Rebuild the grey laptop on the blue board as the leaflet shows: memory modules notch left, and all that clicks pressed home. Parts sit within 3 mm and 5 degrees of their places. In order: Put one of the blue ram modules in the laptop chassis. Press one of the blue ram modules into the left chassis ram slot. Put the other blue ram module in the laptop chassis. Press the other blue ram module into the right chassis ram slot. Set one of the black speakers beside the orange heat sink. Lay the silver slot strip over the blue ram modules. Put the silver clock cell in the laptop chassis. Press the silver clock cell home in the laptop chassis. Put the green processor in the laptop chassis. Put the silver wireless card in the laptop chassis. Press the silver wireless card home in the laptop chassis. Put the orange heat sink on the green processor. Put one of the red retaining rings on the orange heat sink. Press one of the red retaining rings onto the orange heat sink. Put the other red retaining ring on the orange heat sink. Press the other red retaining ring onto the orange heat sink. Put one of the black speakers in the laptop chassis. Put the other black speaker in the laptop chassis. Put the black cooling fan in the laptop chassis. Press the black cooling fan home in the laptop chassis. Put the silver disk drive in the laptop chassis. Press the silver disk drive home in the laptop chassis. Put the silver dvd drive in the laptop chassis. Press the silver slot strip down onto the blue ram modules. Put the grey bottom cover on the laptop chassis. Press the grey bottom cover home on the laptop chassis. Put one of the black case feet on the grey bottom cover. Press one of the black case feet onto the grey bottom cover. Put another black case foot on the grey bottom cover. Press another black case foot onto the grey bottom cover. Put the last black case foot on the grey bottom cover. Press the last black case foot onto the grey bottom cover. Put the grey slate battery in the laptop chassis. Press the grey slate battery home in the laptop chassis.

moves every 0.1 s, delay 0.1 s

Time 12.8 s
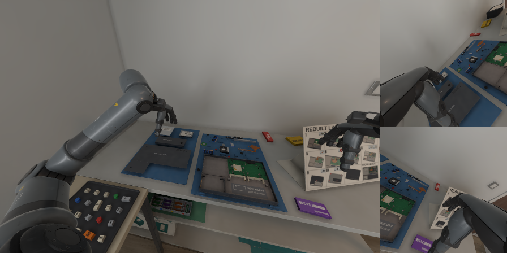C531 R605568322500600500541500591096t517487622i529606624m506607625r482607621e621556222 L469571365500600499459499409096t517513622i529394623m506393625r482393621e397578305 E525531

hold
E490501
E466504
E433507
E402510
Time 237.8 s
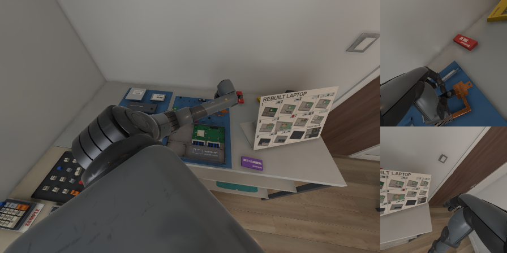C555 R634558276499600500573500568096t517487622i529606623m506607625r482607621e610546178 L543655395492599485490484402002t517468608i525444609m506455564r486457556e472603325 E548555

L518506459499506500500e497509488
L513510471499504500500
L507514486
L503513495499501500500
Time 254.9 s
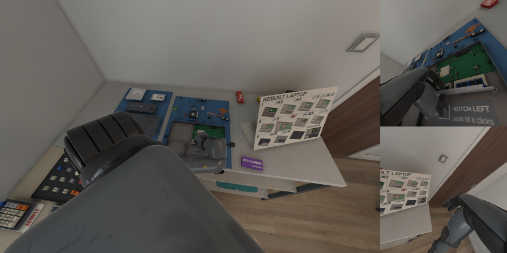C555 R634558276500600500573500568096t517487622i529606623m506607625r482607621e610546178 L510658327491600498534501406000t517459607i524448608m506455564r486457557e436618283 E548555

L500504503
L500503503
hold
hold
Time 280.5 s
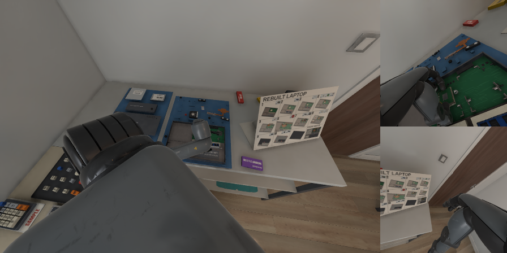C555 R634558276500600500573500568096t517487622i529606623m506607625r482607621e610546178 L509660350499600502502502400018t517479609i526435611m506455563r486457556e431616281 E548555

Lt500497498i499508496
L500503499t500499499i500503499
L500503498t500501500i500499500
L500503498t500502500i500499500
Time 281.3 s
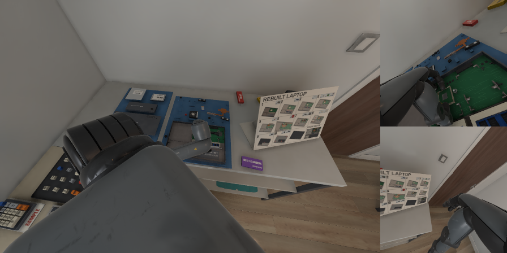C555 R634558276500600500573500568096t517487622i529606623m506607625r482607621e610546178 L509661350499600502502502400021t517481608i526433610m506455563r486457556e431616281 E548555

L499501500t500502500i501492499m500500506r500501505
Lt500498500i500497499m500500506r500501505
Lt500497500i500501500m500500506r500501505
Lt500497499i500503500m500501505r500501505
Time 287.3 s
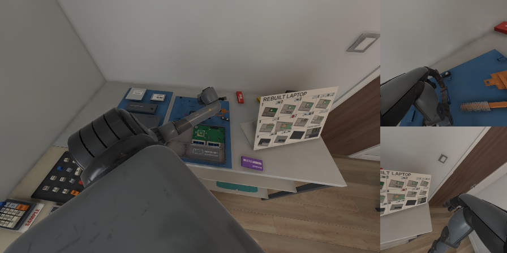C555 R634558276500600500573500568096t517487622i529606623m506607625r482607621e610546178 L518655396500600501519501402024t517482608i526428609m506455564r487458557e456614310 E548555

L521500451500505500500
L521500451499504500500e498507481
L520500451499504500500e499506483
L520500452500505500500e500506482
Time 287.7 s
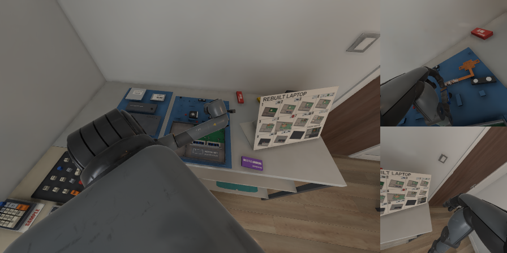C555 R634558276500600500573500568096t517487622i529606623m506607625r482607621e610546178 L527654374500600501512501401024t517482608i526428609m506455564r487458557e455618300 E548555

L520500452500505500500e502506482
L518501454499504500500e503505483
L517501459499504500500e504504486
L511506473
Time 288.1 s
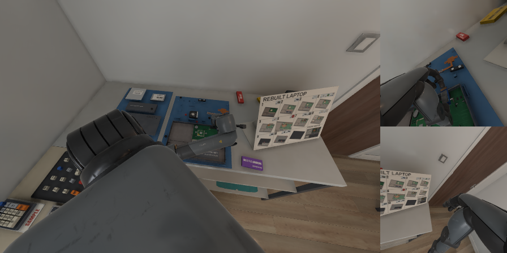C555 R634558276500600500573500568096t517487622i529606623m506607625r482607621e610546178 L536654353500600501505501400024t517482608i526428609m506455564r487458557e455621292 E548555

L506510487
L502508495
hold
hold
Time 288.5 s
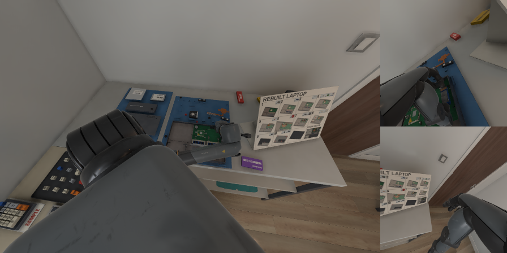C555 R634558276500600500573500568096t517487622i529606623m506607625r482607621e610546178 L539657345500600501503501400024t517482608i526428609m506455564r487458557e456621289 E548555

hold
L500500500500501499500
hold
L500500501500500500500
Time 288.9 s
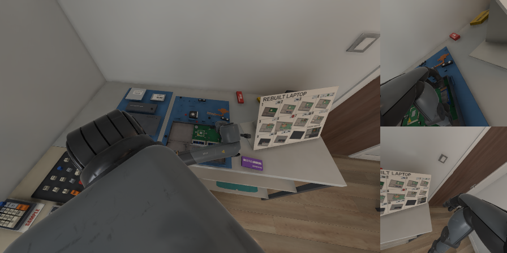C555 R634558276500600500573500568096t517487622i529606623m506607625r482607621e610546178 L539657345501600501502501400024t517482608i526428609m506455564r487458557e455621289 E548555

hold
L500500500
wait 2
L500502500
L501505501
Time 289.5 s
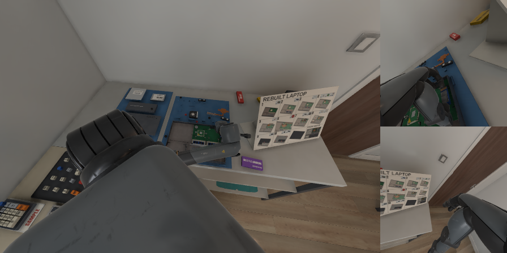C555 R634558276500600500573500568096t517487622i529606623m506607625r482607621e610546178 L539657345500600501502501400024t517482608i526428609m506455564r487458557e455621289 E548555

L501506501
L501506500
L500506500
L500505500
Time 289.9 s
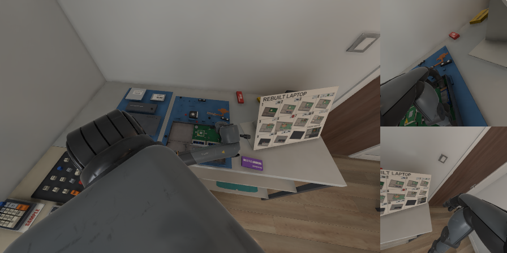C555 R634558276500600500573500568096t517487622i529606623m506607625r482607621e610546178 L539660345500600501503501400024t517482608i526428609m506455564r487458557e456621289 E548555

hold
Lt501494498i500506498r500499499
L500502499t500498499i500502499r500499500
Lt500501500i500499500r500501500
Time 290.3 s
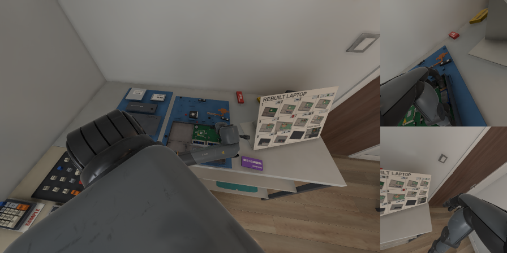C555 R634558276500600500573500568096t517487622i529606623m506607625r482607621e610546178 L540661345501600501502501400024t517481608i526428609m506455564r486457557e456622289 E548555

L499502499t500502500i500499500r500501501
Lt500503500i500498500
Lt500503500i500497500
Lt500504501i500496500
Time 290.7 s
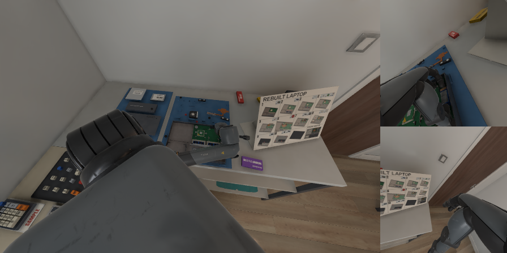C555 R634558276500600500573500568096t517487622i529606623m506607625r482607621e610546178 L539661345500600501502501400026t517483608i526427609m506455564r487458557e455622289 E548555

Lt500504501
Lt500504501
hold
hold
L500497500
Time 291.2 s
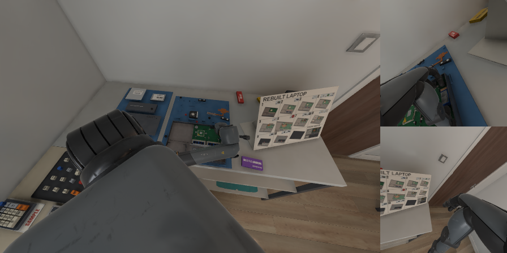C555 R634558276500600500573500568096t517487622i529606623m506607625r482607621e610546178 L539661345500600501502501400032t517487609i527423609m506455564r487458557e455622289 E548555

L500493500t501497499i500503500m500501511r500502509
L500494500t501490499i499508500
Lt501487499i499512500
Lt500489500i499512500m500500503
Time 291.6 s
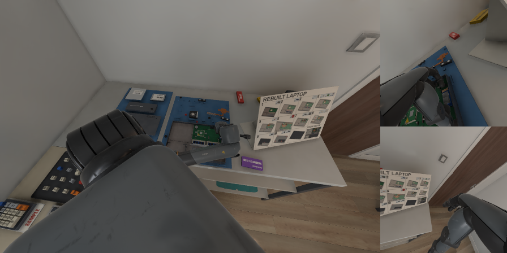C555 R634558276500600500573500568096t517487622i529606623m506607625r482607621e610546178 L539659345500600501502501400024t517482608i526428609m506456573r487460565e456622289 E548555

Lt500491500i499512500
Li500505500
Lt500495500i500504500
Lt500494500i500502500
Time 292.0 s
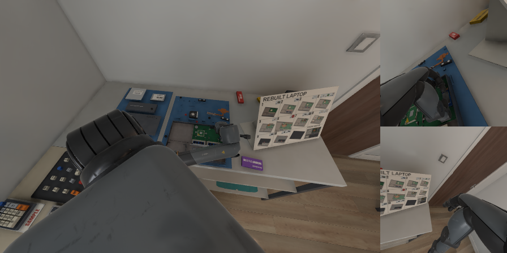C555 R634558276500600500573500568096t517487622i529606623m506607625r482607621e610546178 L539659345500600501502501400007t517471608i525440609m506456575r487460566e456622289 E548555

Lt500502499i500504499
Lt501493496i499511494m500500498r500499498
Lt500499500i500500499m500500501r500500501
Li500497501m500500501r500500501
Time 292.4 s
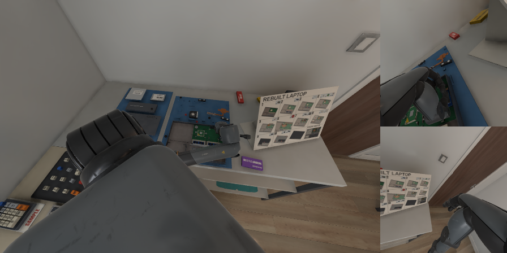C555 R634558276500600500573500568096t517487622i529606623m506607625r482607621e610546178 L539659345500600501502501400000t518467606i525447606m506456574r487460565e456622289 E548555

Lt499501500i500497502m500500501r500500501
Lt499499501i500497502
L500500499t500499500i500499501
hold
L500500499
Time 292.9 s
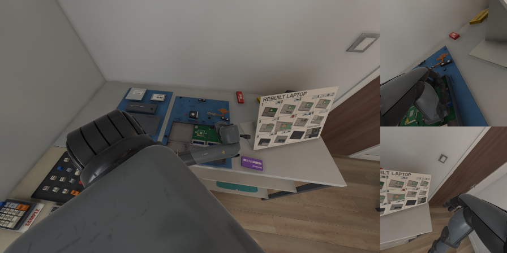C555 R634558276500600500573500568096t517487622i529606623m506607625r482607621e610546178 L539659345500600501502501400000t517466608i525442609m506456575r487460566e456622289 E548555

L500500499
L500500499499500501500
L500500499
hold
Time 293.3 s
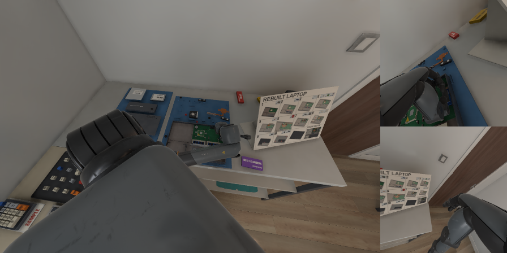C555 R634558276500600500573500568096t517487622i529606623m506607625r482607621e610546178 L539659344500600500502500400000t517466608i525442609m506456575r487460566e456622289 E548555

hold
L499500499
L499504499
L500508499
L500511499
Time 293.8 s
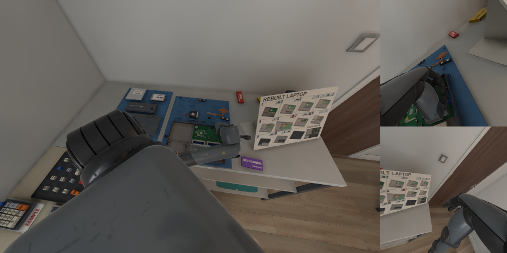C555 R634558276500600500573500568096t517487622i529606623m506607625r482607621e610546178 L539660344500600500503500400000t517466607i525442609m506456575r487460566e456622288 E548555

L500514499
L500518499
L500520499t501498500i500502500m500500499
L499520499t501493499i499506498m500500497r500500498
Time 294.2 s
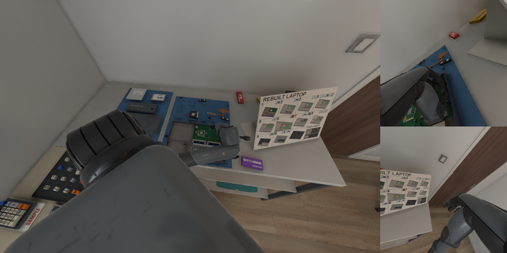C555 R634558276500600500573500568096t517487622i529606623m506607625r482607621e611546179 L540661345501600502503502400000t517466605i525442607m506456575r487460566e457622289 E548555

L499520499t502487496i499512495r500500497
Lt504481492i499516491m500500497
Lt503485495i499511494m500500497r500500497
Lt503490498i500507498m500500497r500500497
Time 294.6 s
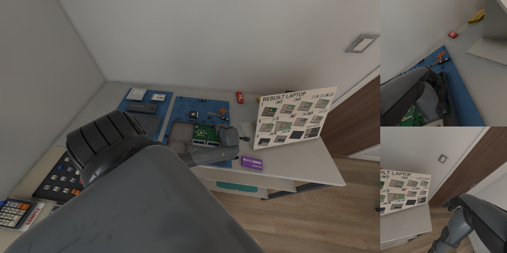C555 R634558276500600501573500568096t517487622i529606623m506607625r482607621e610546179 L540662345501600501502501400000t517460602i524449603m506456572r487460564e456622289 E548555

Lt502493500i500504500m500500497
L499516503t502495501i500502501r500500498
L499509503t502498502i500499502m500501500r500500501
L498499503t501504504i501494504m500500504r500500504
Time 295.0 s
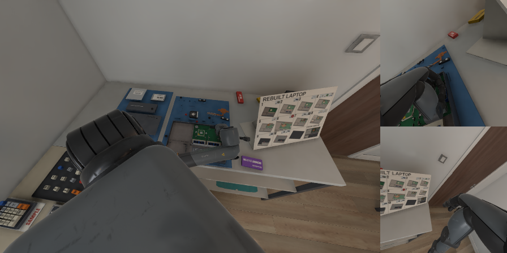C555 R634558276500600501573500568096t517487622i529606623m506607625r482607621e610546179 L540662344501600501502501400000t517460602i524449604m506456568r487460561e456622289 E548555

L499486504499502501500t501508505i501490505m500500506r500500506e499498506
L500474506500505500500t500507504i501492504e498497510
L503475514501513500500t500510502i501490502m500500503e495495517
L505485523501522500500t499512501i501488500
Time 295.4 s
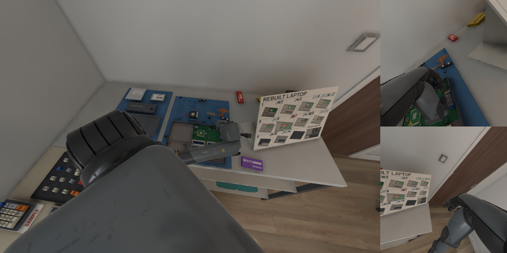C555 R634558276499600500573500568096t517487622i529606623m506607625r482607621e610546177 L540654345500600500496500400002t518467608i525440609m506456574r487460566e455621289 E547555

L507494528500526500500t499514501i501486500
L507499530500527500500t500511501
L507501530500528500500t500506500
L507501529500528499500
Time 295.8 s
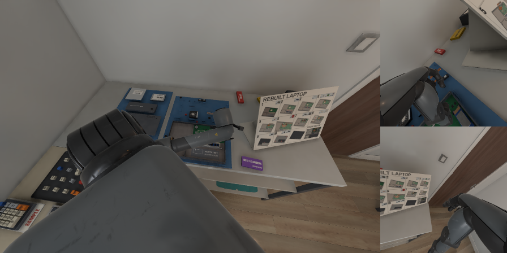C555 R634558276500600500573500568096t517487622i529606623m506607625r482607621e610546177 L543652358500600500458500409023t517481609i526426609m506457575r487460567e450617301 E548555

L506499529501528499500t500501499
L506500530501528499500
L507501530500527499500
L507501530500527500500
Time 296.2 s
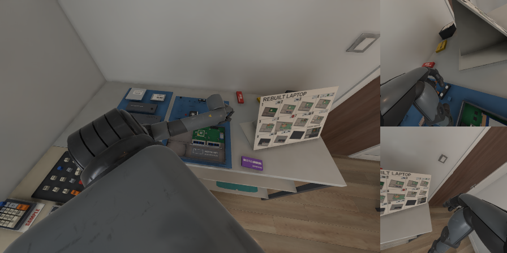C555 R634558276500600500573500568096t517487622i529606623m506607625r482607621e610546178 L546652371500600500424500435025t517482608i526425609m506457575r487460567e447610314 E548555

L507500530500528500500
L507500530500528499500
L506500531500527499500
L506502530500526500500
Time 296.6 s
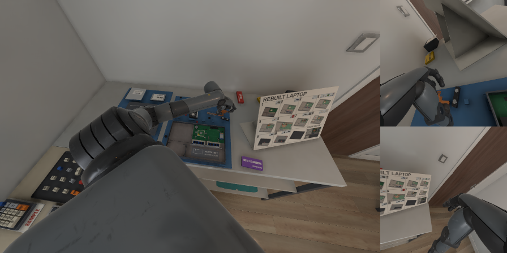C555 R634558276500600500573500568096t517487622i529606623m506607625r482607621e610546178 L549652384501600500404501472025t517482608i526425609m506457575r487460567e450599328 E548555

L506508527500523500500
L505514520500519500500
L503516510500511499500
L501514504501504499500
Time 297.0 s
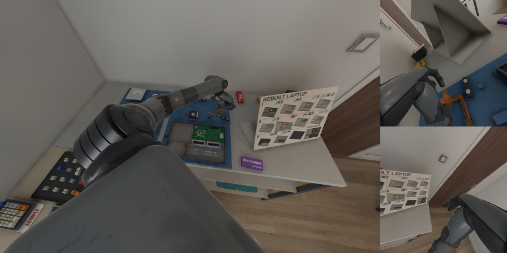C555 R634558276500600500573500568096t517487622i529606623m506607625r482607621e610546177 L551656394501600499400501503025t517482608i526425609m506457575r487460567e465591336 E548555

L499509501501501500500
hold
hold
hold
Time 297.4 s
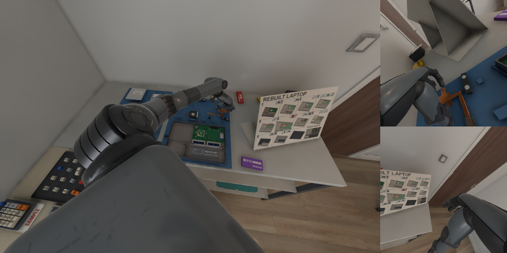C555 R634558276500600500573500568096t517487622i529606623m506607625r482607621e610546178 L551660395502600500400502505025t517482608i526425609m506457575r487460567e469591336 E548555

hold
L500504500500499500500
L500508500
L500510500
L500509500
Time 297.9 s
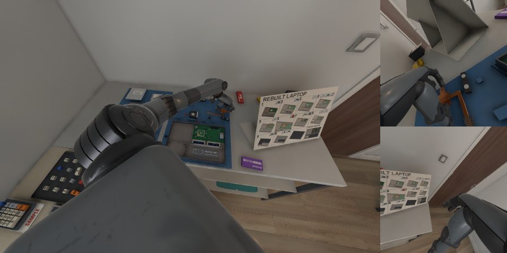C555 R634558276500600500573500568096t517487622i529606623m506607625r482607621e610546178 L551662395502600500400502504025t517482608i526425609m506457575r487460567e470591336 E548555

L500508500
L500507500
L500504500
hold
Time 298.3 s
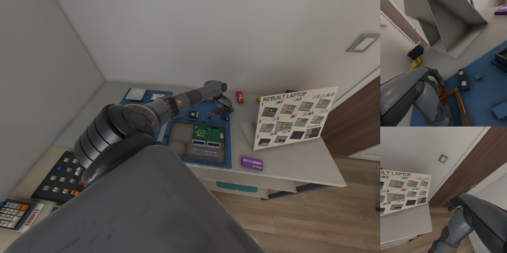C555 R634558276500600500573500568096t517487622i529606623m506607625r482607621e610546178 L551665395502600499400502504025t517483607i526426609m506457575r487460567e472592335 E547555

L500503500500499501500
Lt500497500i500503500
L500503500500500500500t500495500i499505500
hold
